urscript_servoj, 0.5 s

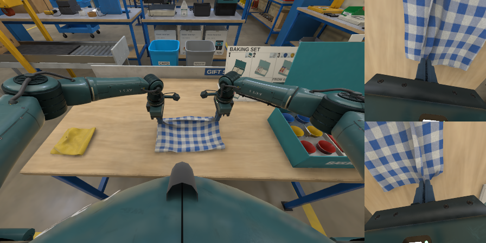R joints 75 29 -90 70 -101 77 131, 560 -172 61, 4 1 -100, 100 4 4, 3. L joints 83 20 -105 70 -92 70 141, 545 105 56, 3 -1 -100, -100 1 -3, 2. Torso joints 425. Base. Head 0 49. Camera 108 0 550, 66 0 -75, 0 -100 0
servoj([1.3143, 0.5001, -1.5702, 1.2286, -1.7586, 1.3444, 2.2808]) # right
rq_move(249) # right
servoj([1.4498, 0.3488, -1.8308, 1.2270, -1.5979, 1.2220, 2.4652]) # left
rq_move(250) # left
set_torso([0.425])
set_base([0.000, 0.000, 0.0000])
set_head([-0.0003, 0.8511])

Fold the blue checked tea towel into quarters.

servoj([1.2842, 0.4354, -1.5726, 1.0908, -1.7702, 1.2922, 2.2146]) # right
rq_move(244) # right
servoj([1.4036, 0.2946, -1.8309, 1.0916, -1.6058, 1.1852, 2.4262]) # left
rq_move(255) # left
set_base([0.000, 0.000, 0.0001])
set_head([0.0027, 0.8511])
